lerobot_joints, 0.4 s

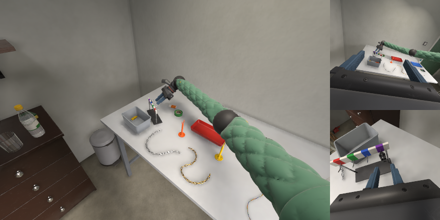R joints 67 6 -55 34 -79 83 -89, 1016 44 89, -20 74 -64, 96 27 0, 31. L joints -11 41 52 132 -67 68 -26, 494 507 441, 69 -72 -7, -72 -69 6, 110. Torso joints 718. Camera 149 4 690, 79 -1 -62, -1 -100 0
{"right_j1.pos": 67.1, "right_j2.pos": 6.1, "right_j3.pos": -55.0, "right_j4.pos": 34.0, "right_j5.pos": -78.6, "right_j6.pos": 83.2, "right_j7.pos": -88.5, "right_grip.pos": 28, "left_j1.pos": -10.9, "left_j2.pos": 40.8, "left_j3.pos": 51.9, "left_j4.pos": 132.1, "left_j5.pos": -66.8, "left_j6.pos": 68.3, "left_j7.pos": -25.8, "left_grip.pos": 100, "t1.pos": 718.0}

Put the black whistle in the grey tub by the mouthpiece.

{"right_j1.pos": 66.6, "right_j2.pos": 5.2, "right_j3.pos": -55.3, "right_j4.pos": 33.4, "right_j5.pos": -78.9, "right_j6.pos": 82.2, "right_j7.pos": -88.6, "right_grip.pos": 28, "left_j1.pos": -10.9, "left_j2.pos": 40.7, "left_j3.pos": 51.8, "left_j4.pos": 132.0, "left_j5.pos": -66.8, "left_j6.pos": 68.3, "left_j7.pos": -25.9, "left_grip.pos": 100, "t1.pos": 718.0}
